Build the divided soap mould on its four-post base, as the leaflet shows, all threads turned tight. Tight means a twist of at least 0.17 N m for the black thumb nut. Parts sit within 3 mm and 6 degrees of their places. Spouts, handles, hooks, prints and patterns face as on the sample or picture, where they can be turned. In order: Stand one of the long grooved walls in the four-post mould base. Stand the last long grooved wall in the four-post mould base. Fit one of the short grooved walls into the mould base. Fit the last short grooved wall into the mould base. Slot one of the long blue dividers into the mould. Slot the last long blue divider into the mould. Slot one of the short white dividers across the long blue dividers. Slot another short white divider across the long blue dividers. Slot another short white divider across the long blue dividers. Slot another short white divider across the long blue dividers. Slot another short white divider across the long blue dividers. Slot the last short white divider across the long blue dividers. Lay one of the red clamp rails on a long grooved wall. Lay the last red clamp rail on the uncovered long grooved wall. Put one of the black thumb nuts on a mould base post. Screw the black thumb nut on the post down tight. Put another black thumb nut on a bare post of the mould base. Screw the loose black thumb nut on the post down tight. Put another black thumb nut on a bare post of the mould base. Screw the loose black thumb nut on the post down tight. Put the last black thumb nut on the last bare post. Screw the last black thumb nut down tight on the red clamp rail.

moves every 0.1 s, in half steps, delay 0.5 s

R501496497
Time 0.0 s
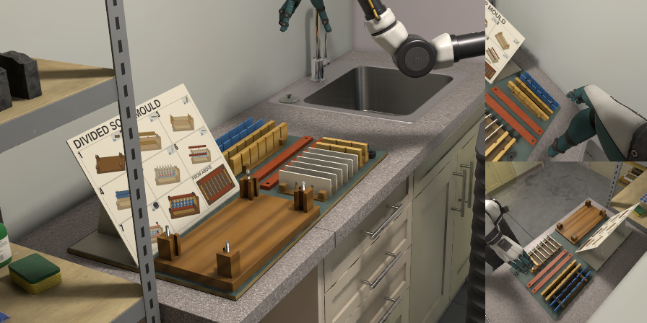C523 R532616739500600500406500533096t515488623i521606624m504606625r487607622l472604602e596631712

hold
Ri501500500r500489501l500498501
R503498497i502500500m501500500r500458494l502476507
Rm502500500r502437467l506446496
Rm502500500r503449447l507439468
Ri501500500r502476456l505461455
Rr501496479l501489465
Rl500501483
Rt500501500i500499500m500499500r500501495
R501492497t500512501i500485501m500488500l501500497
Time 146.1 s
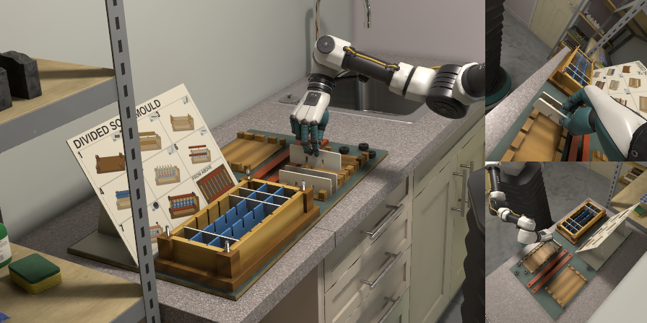C523 R531675678498600497449496414000t515540624i523554625m506553625r491540561l479539554e607637658

R437490404498502501500
R433494405
R430498409500502500500
R428500409t501516494r500502499l500501500
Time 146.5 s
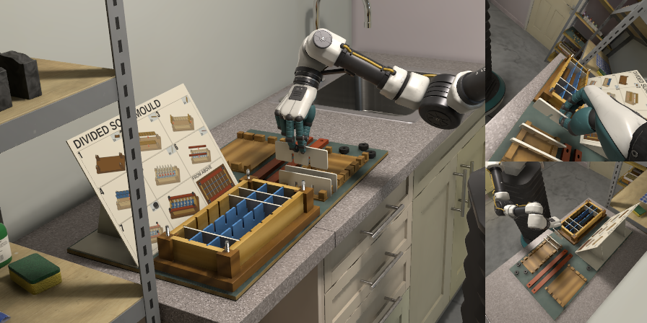C523 R521667659498600497448496415000t515540624i523554625m506553625r491541558l479540552e602641653

R427500412
R432502419501498502500
R442504434
R461508456
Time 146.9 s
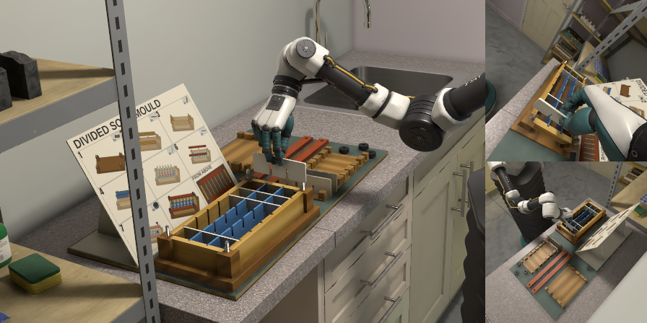C523 R507666640498600496446496416000t515540624i523554625m506553625r490542556l478541551e589648639

R481514478
R497514493
hold
hold
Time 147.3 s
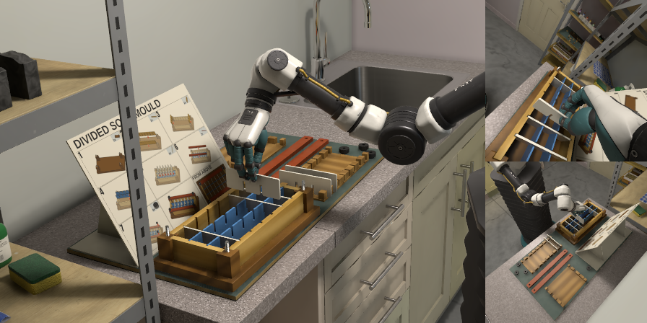C523 R493667623498600496446496416000t515540624i523554625m506553625r490543556l478542551e574647622

hold
hold
R504496498500498500500
R505496498501494502500
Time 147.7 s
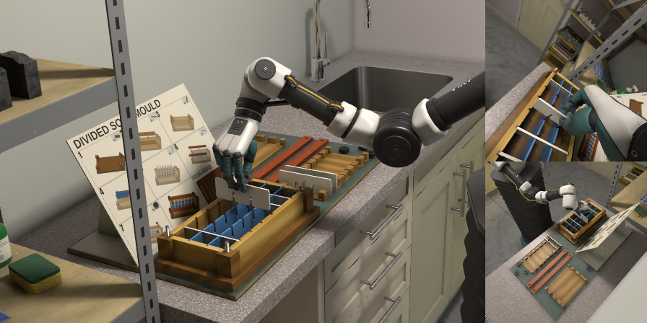C523 R489670619498600496446496416000t515540624i523554625m506553625r490543556l478542551e570646616

R506496499501492502500
R505496498501494502500
R505498498502496504500
R505502496502498505500
R505506496502500505500
R505510496
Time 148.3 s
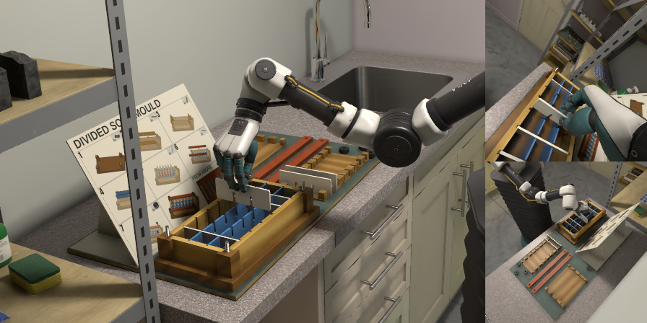C523 R489670619498600496448496415000t515540624i523554625m506553625r490543556l478542551e570646616

R503510497
R501508497
R502504499500502500500
R502502499
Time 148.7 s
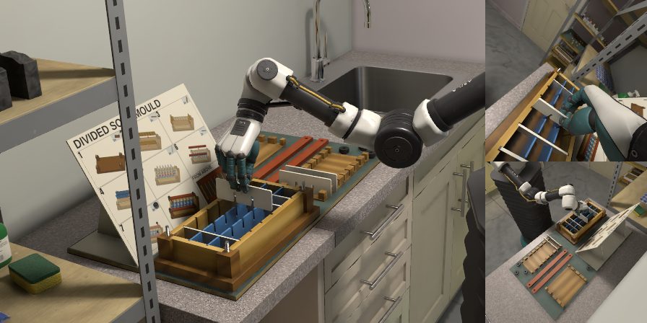C523 R490670619496600497451495413000t515540624i523554625m506553625r490543556l478542551e571647616

R502498499499500498500
R500498496498496496500
R499500498498496496500
R499504498498500496500
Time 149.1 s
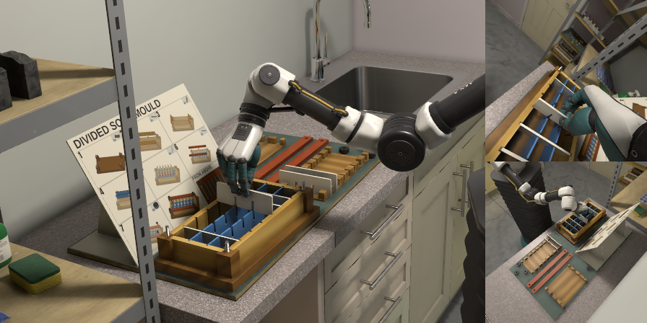C523 R490673619494600498451495413000t515540624i523554625m506553625r490543556l478542551e572649616

R500502500498502496500
hold
Rt500516494i498491496m500492496
hold
